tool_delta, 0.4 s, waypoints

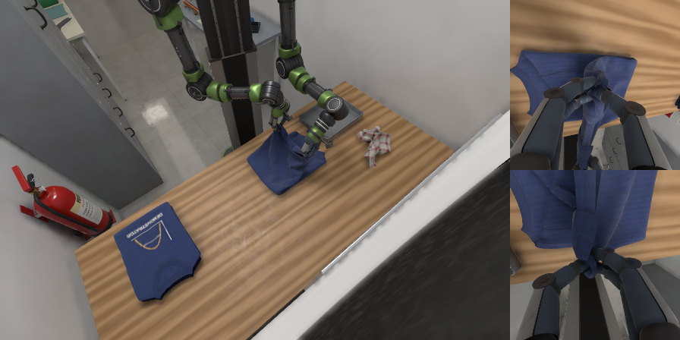R 34 882 777, -13 99 -10, -80 -16 -58, 0, tips 0 -14 143, 12 0 146, -12 1 145. L 157 881 609, -24 96 -17, -77 -29 -56, 0, tips 0 4 145, 12 -6 147, -12 -9 145. Base. Camera 1049, -7 85 52, 100 8 0

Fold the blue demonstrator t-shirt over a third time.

R499454535497500500500t500524487i500479488m500480489 L499449529491500500500t500473481i500524486m500519491 B500500500
